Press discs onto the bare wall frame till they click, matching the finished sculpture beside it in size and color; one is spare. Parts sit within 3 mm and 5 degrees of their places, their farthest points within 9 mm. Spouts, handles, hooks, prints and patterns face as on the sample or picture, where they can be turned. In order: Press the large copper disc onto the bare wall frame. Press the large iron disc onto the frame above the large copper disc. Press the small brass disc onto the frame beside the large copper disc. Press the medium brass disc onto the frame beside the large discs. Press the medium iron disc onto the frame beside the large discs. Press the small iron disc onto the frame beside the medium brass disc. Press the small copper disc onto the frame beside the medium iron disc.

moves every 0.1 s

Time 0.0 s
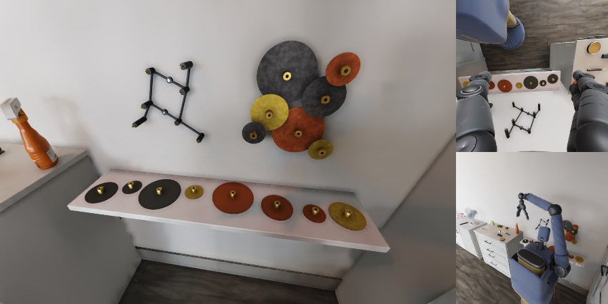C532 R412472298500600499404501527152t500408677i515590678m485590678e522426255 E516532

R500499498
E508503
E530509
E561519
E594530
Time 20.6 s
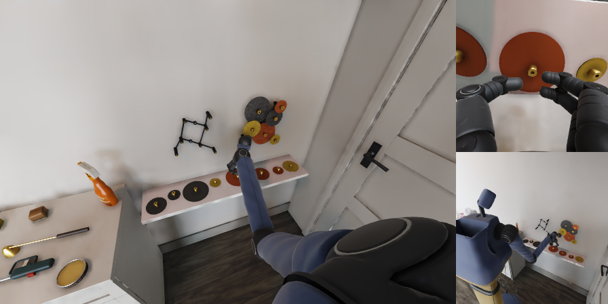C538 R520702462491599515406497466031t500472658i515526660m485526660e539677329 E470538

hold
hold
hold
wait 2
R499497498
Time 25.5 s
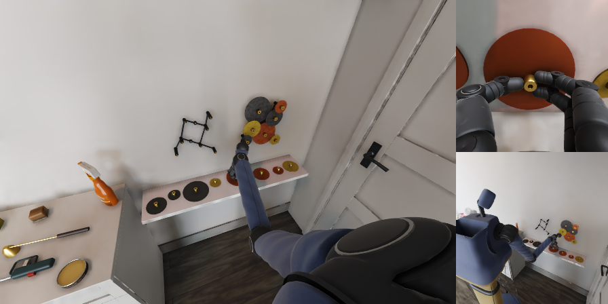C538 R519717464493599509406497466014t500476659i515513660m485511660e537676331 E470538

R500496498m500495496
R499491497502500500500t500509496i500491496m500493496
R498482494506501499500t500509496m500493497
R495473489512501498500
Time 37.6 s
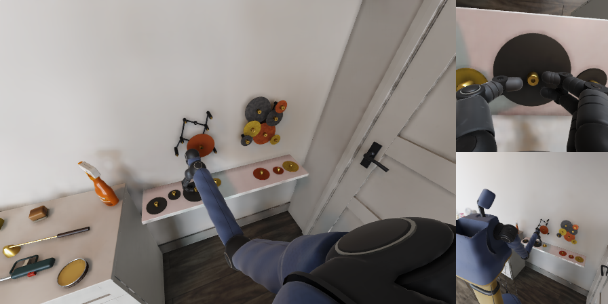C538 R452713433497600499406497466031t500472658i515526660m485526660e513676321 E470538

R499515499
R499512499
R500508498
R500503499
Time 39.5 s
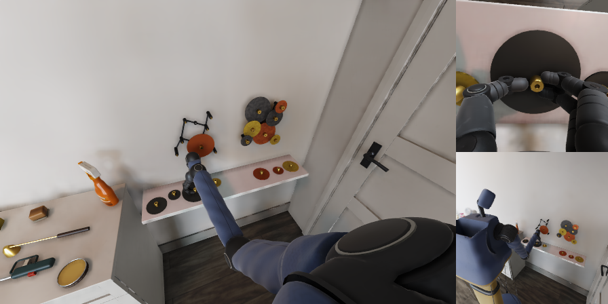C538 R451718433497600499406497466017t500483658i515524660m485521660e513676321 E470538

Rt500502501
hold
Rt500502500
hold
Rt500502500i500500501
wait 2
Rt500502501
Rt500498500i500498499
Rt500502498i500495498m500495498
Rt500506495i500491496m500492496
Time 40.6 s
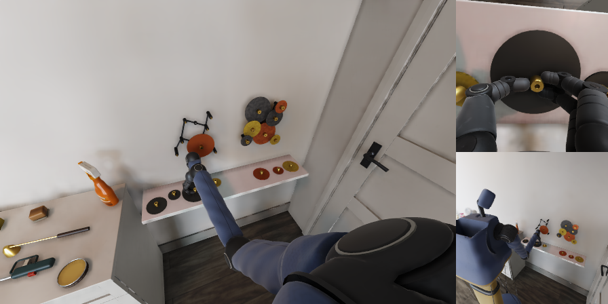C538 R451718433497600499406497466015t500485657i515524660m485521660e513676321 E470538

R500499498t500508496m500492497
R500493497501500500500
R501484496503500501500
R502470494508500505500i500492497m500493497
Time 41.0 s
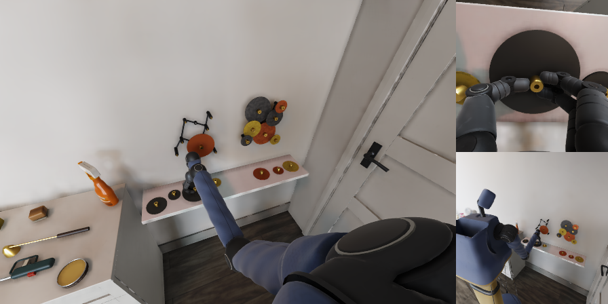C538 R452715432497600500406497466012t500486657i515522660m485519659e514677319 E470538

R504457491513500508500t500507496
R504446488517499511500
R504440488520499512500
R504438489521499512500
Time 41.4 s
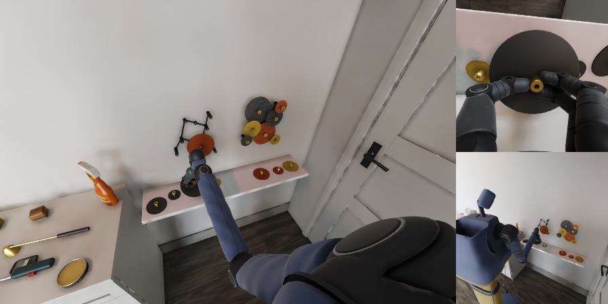C538 R453694429482595523407491464012t500486657i515522660m485519659e518684306 E470538

R504438491521498511500
R503439493522498510500
R502439495522498510500
R502439495522499510500
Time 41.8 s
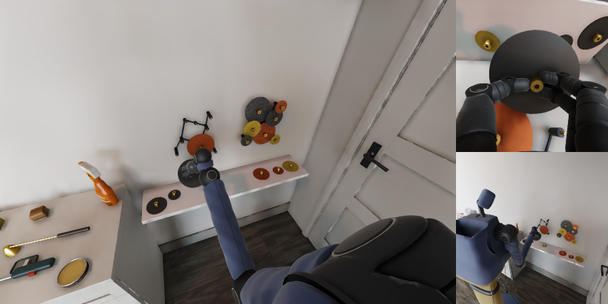C538 R454668427467580550410489458012t500486657i515522660m485519659e520688295 E470538

R501439495523500509500
R501438496524500508500e525506493
R502439498523500508500e527504498
R500439499523501508500e537502510
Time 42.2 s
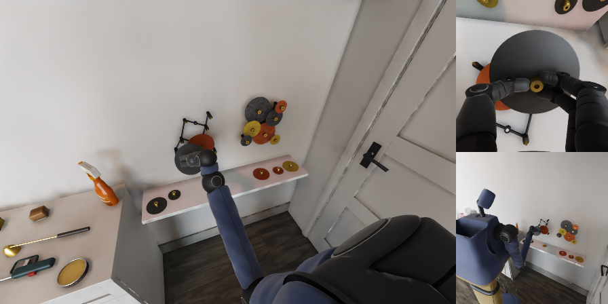C538 R454642426458555572411492454012t500486657i515522660m485519659e530690292 E470538

R499439501524502508500e547500521
R497440505524503508500e530498520
R494443511524503508500e511497515
R490454522522503507500e500496513
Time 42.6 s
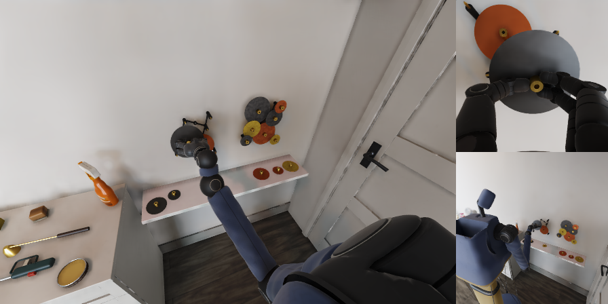C538 R453616429456523587411497455012t500486657i515522660m485519659e543689301 E470538

R487467532520504507500e497495514
R486481533515503505500e497494516
R489492529509502503500e498495515
R492496521505500502500e498495513
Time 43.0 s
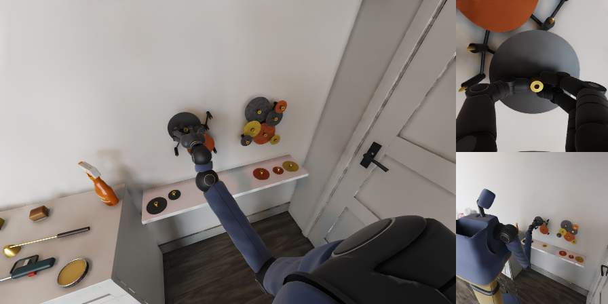C538 R449607442459502591409500459012t500486657i515522660m485519659e541687307 E470538

R495498512502500501500e499497510
R497498504e500498506
Re500499504
R499498499
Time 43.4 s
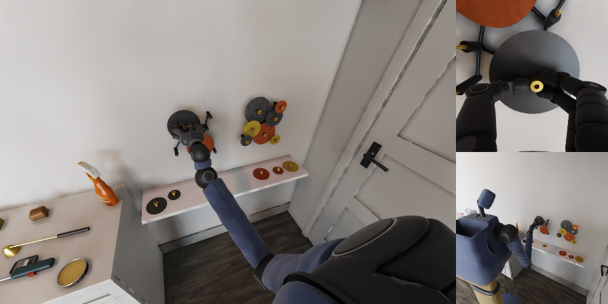C538 R447606446459500591409500459012t500486657i515522660m485519659e540686309 E470538

hold
hold
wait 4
R499498498
R499498497
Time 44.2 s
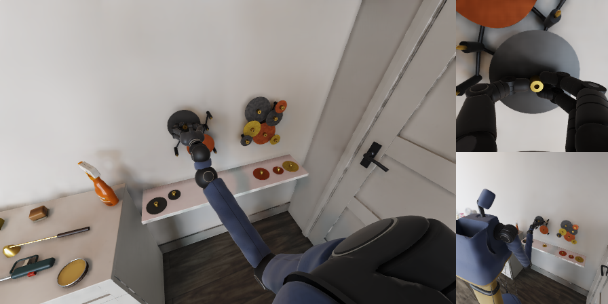C538 R447606446459500591409500459012t500486657i515522660m485519659e541686310 E470538

hold
hold
hold
R500498499
R501497501500501500500
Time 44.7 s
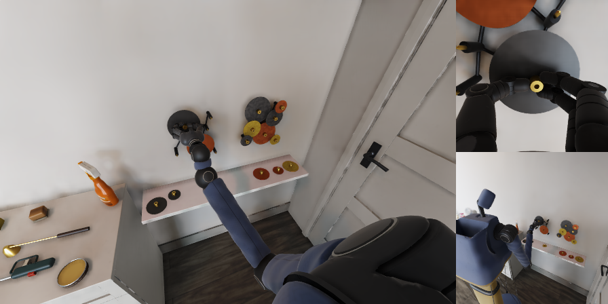C538 R448606446459500591409500459012t500486657i515522660m485519659e541686310 E470538

R502496503
R502496503500501500500
R503497502500502500500
R501497502
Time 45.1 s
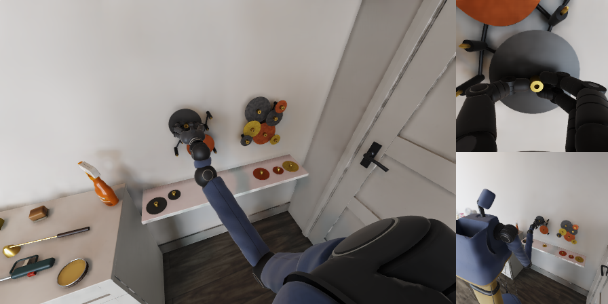C538 R449606448461500592408500461012t500486657i515522660m485519659e539686310 E470538

R498498503
R498498504
R498498504
R498498503
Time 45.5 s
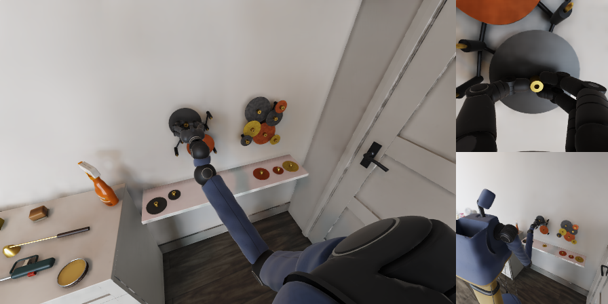C538 R448606450461500592408500461012t500486657i515522660m485519659e539685312 E470538

R497498503
R497498503
R498498503
R498498503
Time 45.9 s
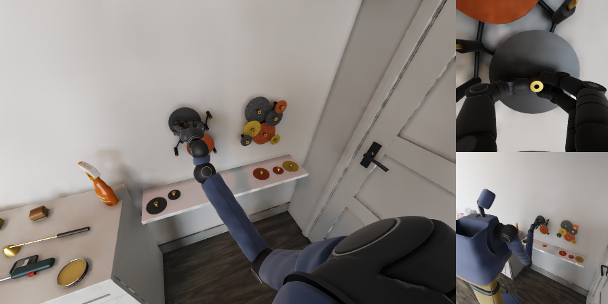C538 R447606452461500592408500461012t500486657i515522660m485519659e538684314 E470538

R497497504
R497497503
R498498502
R498498502
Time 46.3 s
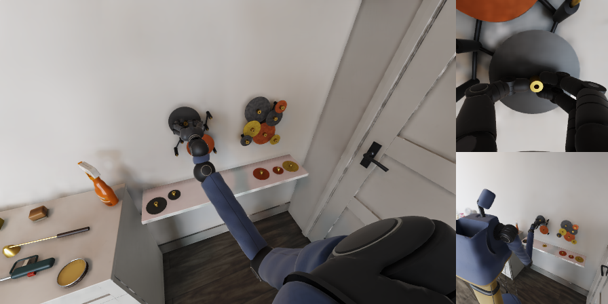C538 R447606454461500592408500461012t500486657i515522660m485519659e538684315 E470538

R497498504
R497498505
R496498506
R496497507
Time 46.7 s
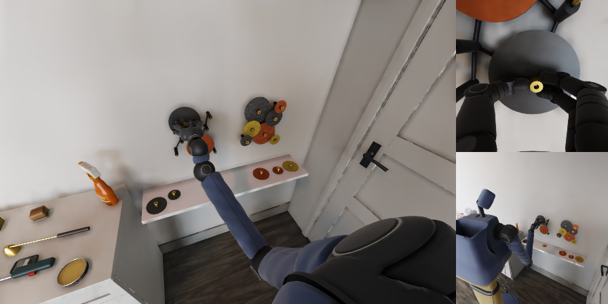C538 R446606455461500592408500461012t500485656i515522659m485518659e537684316 E470538

R496497508
R499499499
R499498499
hold
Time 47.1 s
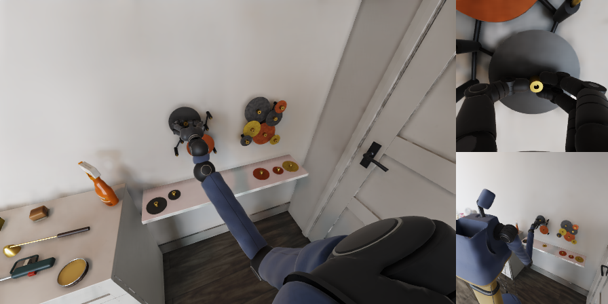C538 R447606455461500592408500461012t500485656i515522659m485518659e538684316 E470538

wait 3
R498498499
R499497497
R500497495
hold
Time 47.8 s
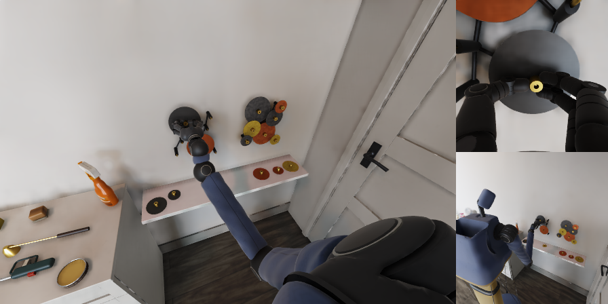C538 R447606454461500592408500461012t500485657i515522660m485518659e538684315 E470538

R500497495
hold
hold
R500497497
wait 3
R500498497t500505497i500495498m500496498
R500498496t500501500i500499500m500499500
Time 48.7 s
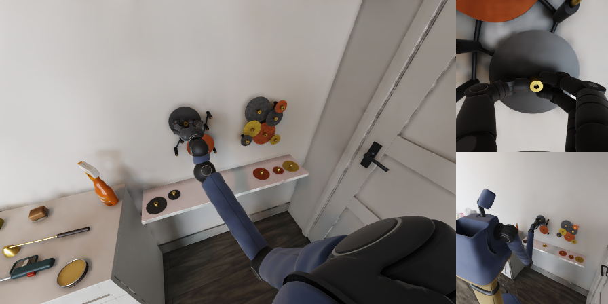C538 R447606454461500592408500461012t500485657i515522660m485518659e538684315 E470538

R500498495t500499500i500501500m500501500
Rt500497500i500503500m500503500
R500498496t500496500i500504500m500504500
Rt500492500i500506499m500507500
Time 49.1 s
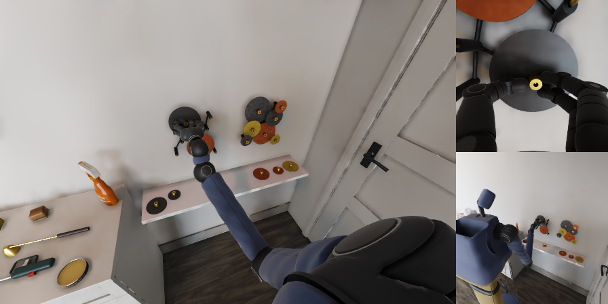C538 R447605453461500592408500461019t500482658i515525660m485521660e538684315 E470538

Rt500491500m500505500
Ri500502499m500504500
Rt500496500i500498500
Rt500498501
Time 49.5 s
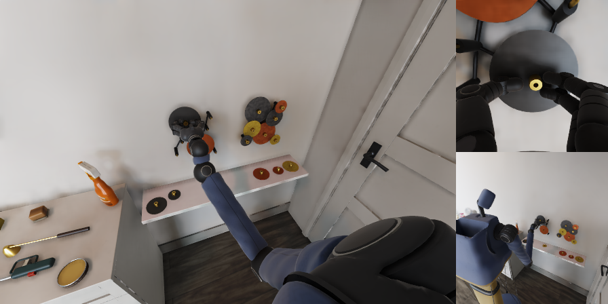C538 R447606453461500592408500461030t500474658i515527660m485526660e538684315 E470538

hold
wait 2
R500498497
R501498494500500499500
R502499490
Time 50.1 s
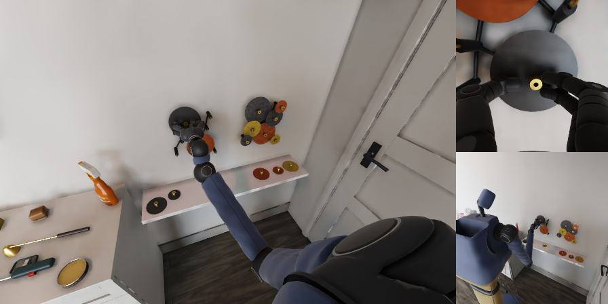C538 R447606452461500592408500461031t500473659i515526660m485526660e539684314 E470538

R506503484497499498500
R513512476491499497500
R519524474485500495500
R521539481480500493500e506504490
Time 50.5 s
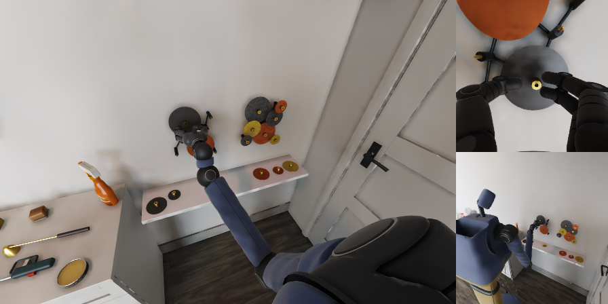C538 R453612444461513591408499460031t500473659i515526660m485526660e542686310 E470538

R521550492477499491500e502503493
R520556499476499491500e490502491
R520557502476500491500e473502488
R519557501476500491500e459501488
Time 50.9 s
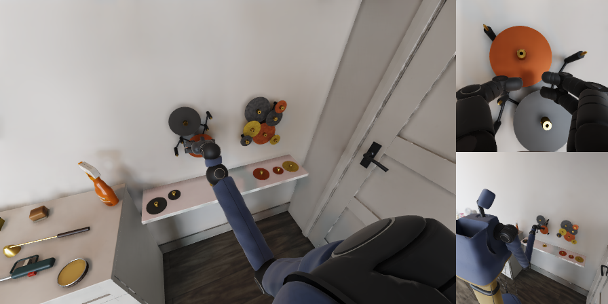C538 R462636443464546581408498460031t500473659i515526660m485526660e539688305 E470538

R518556501476500491500e459498494
R518555502476501491500
R519555503476501491500
R520556504476501491500
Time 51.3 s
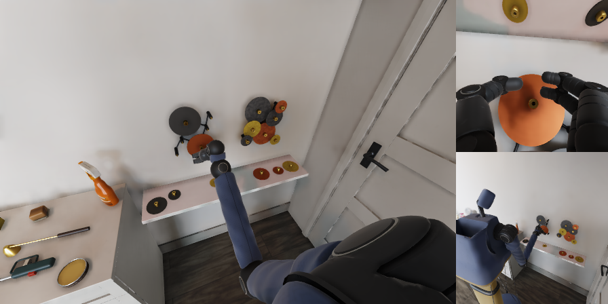C538 R471661445472575561408496462031t500473659i515526660m485526660e526686305 E470538

R518557504476501491500
R518556505477501490500
R517555505478501490500
R514551505479500491500
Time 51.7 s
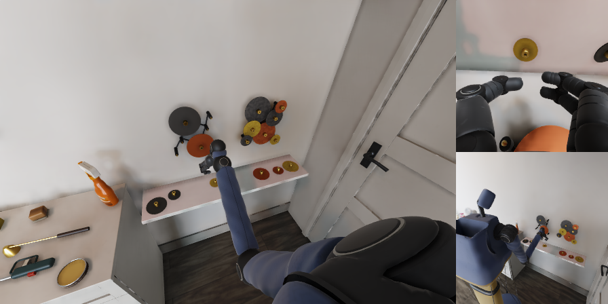C538 R479687446484593532407496464031t500473659i515526660m485526660e524683313 E470538

R510546505481500492500
R505537506485500493500
R502527505489501495500
R500516504494501497500
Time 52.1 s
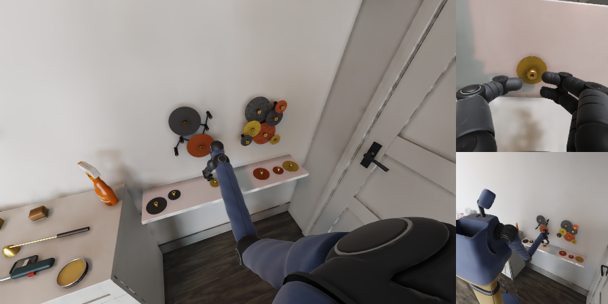C538 R482705449494599510406497466031t500473659i515526660m485526660e524678323 E470538

R499508502498500499500
hold
R500499498
hold
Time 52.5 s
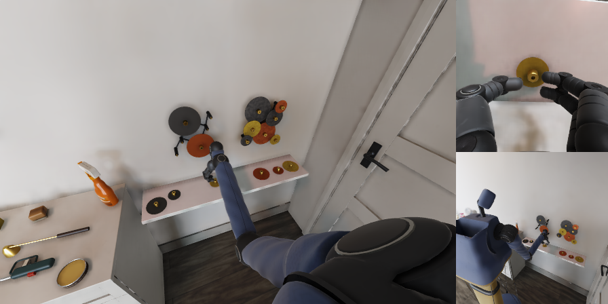C538 R482707450495600508406497466031t500473659i515526660m485526660e524677325 E470538

hold
hold
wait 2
R499498500
hold
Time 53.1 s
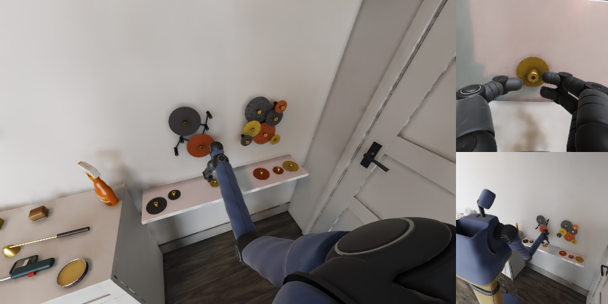C538 R482707450494600508406497466031t500473659i515526660m485526660e524677325 E470538

R500498499
hold
hold
R499502499
R498507500
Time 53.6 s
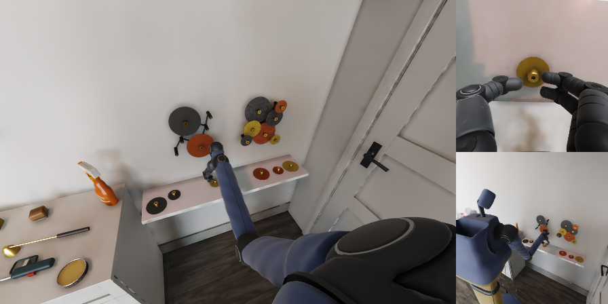C538 R482708450494600508406497466031t500473659i515526660m485526660e524677325 E470538

R498513500
R499516500
R499515499500501500500
R499512499
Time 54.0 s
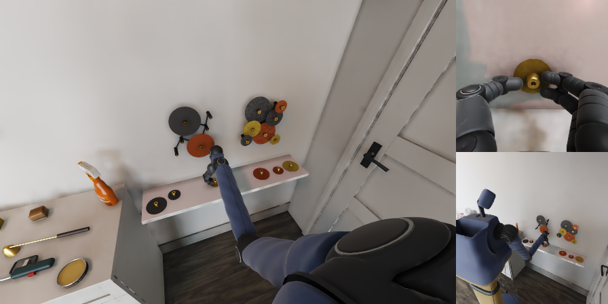C538 R481715450495600507406497466031t500473659i515526660m485526660e524677324 E470538

R500507498500500500500
R500503498
R500500499
hold
hold
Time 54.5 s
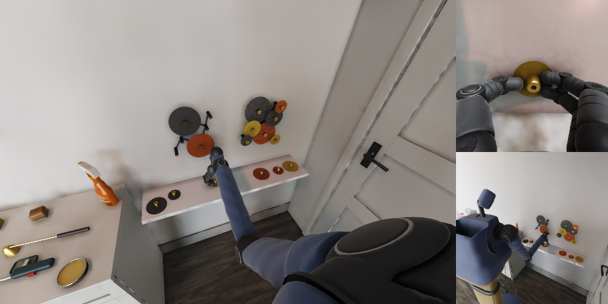C538 R482717450495600507406497466030t500473658i515526660m485526660e524678324 E470538

hold
Rt500505500i500495500m500495500
hold
hold
Rt500503500i500501500m500495500
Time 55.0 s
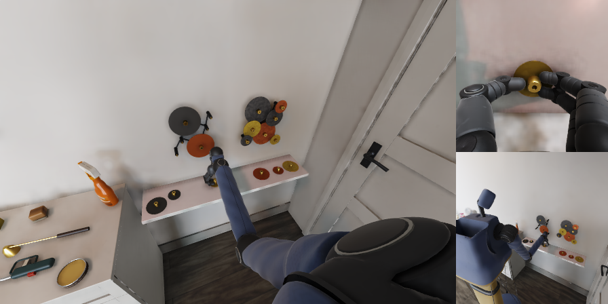C538 R482717450495600507406497466021t500477658i515521660m485521660e524678324 E470538

Rm500495500
Rt500503500
Rt500503500m500501500
Rt500504500
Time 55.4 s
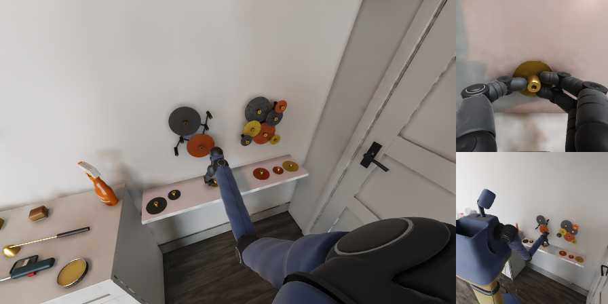C538 R482717450495600507406497466018t500480658i515523660m485519660e524678324 E470538

hold
Rt500503500
Rt500499500
Rt500501498i500497499m500497498
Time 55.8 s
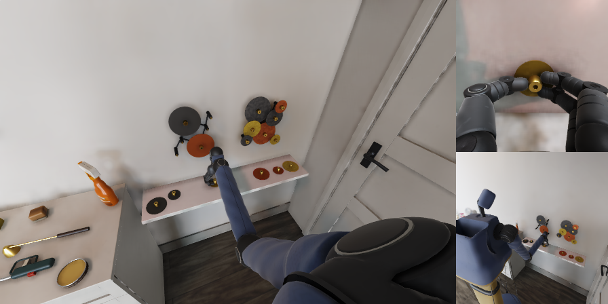C538 R482717450495600507406497466017t500482658i515524660m485520660e524678324 E470538

Rt500505496i500494498m500493497
Rt500509495i500492497m500491496
R500495498501500500500t500506497i500495498m500494498
R500490497502500500500t500506498
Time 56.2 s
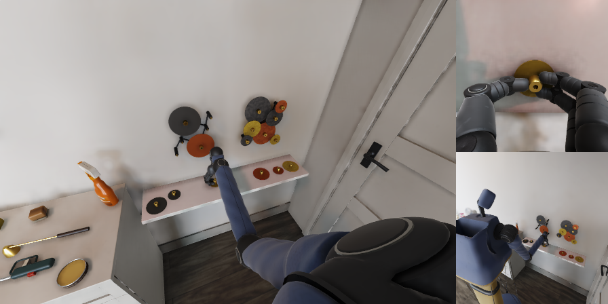C538 R482717450494600508406497466012t500484657i515521659m485517659e524678323 E470538

R501484496507500501500i500495498m500495498
R502478494514500502500m500494498
R504474492520501502500t500506497i500493498m500493498
R505470492523501503500t500507496i500493497m500492497
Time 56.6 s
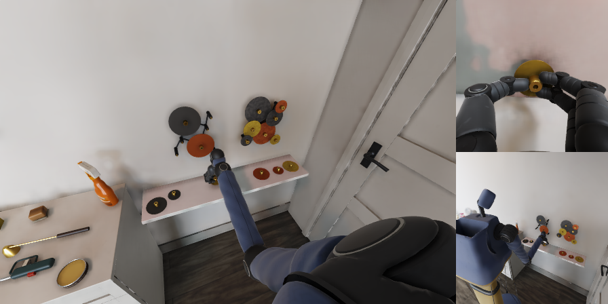C538 R483707449492595530406503467012t500485657i515521659m485517659e531683315 E470538

R506468492525501504500
R506468492526502505500t500508496i500492496e550514469
R506469492526502506500e551511469
R507469492526501508500e549508469
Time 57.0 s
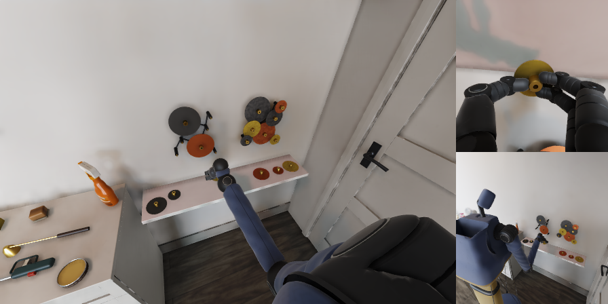C538 R484694446486577562405507471012t500485657i515521659m485517659e552689303 E470538

R507468492526500509500e543507466
R507468492525499510500e532507462
R507468493525498510500e524506459
R507469494525497511500
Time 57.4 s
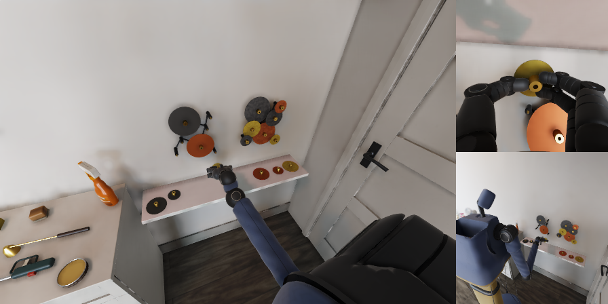C538 R487680444476549584405503470012t500485657i515521659m485517659e568691289 E470538

R506470496525495511500
R505470500525494511500
R503472505524493511500
R500477511522493510500
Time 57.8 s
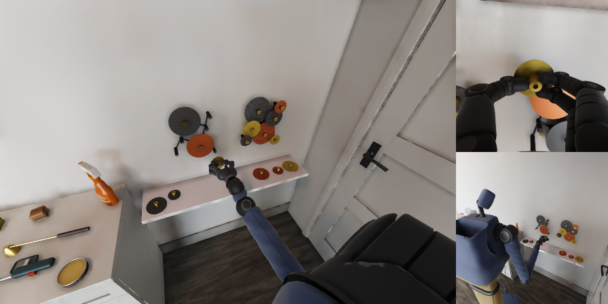C538 R488667446463515592407499462012t500485657i515521659m485517659e577691279 E470538

R498484516518494508500
R495490520513496505500
R494493518508498503500
R494496513
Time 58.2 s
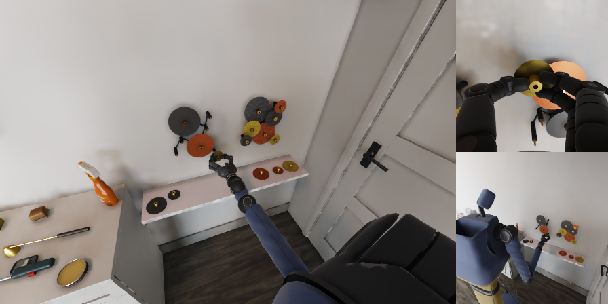C538 R485663453458497591409500458012t500485657i515521659m485517659e579690284 E470538

R497497507
R499498502
hold
hold
